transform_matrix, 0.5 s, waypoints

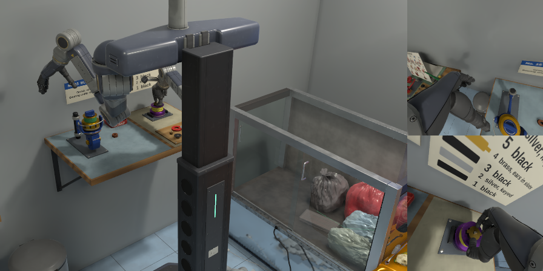R 588 -303 53, 0 1 -100, 95 -32 0, 16, tips 17 25 107, 17 67 108, 6 44 66, -10 41 59, -22 40 54. L 500 214 301, 8 -28 -96, -72 -68 14, 96, tips 15 12 123, 21 -106 124, 4 -106 125, -13 -107 122, -28 -104 102. Base. Camera -1107 882 987, 66 -58 -47, -65 -76 2
right matrix: 0.321 0.947 0.001 0.588 0.947 -0.321 0.013 -0.303 0.012 -0.003 -1.000 0.053; gripper: 0.016; thumb: 0.017 0.025 0.107; index: 0.017 0.067 0.108; middle: 0.006 0.044 0.066; ring: -0.010 0.041 0.059; little: -0.022 0.040 0.054
left matrix: 0.689 -0.721 0.075 0.500 -0.680 -0.679 -0.276 0.214 0.250 0.139 -0.958 0.301; gripper: 0.096; thumb: 0.015 0.012 0.123; index: 0.021 -0.106 0.124; middle: 0.004 -0.106 0.125; ring: -0.013 -0.107 0.122; little: -0.028 -0.104 0.102
base: 0.000 0.000 0.000

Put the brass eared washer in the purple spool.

right matrix: 0.321 0.947 0.002 0.588 0.947 -0.321 0.012 -0.303 0.012 -0.002 -1.000 0.052; thumb: 0.017 0.023 0.107; ring: -0.010 0.041 0.060; little: -0.021 0.040 0.055
left matrix: 0.689 -0.721 0.076 0.500 -0.680 -0.679 -0.276 0.215 0.251 0.139 -0.958 0.301
base: 0.001 0.000 0.000
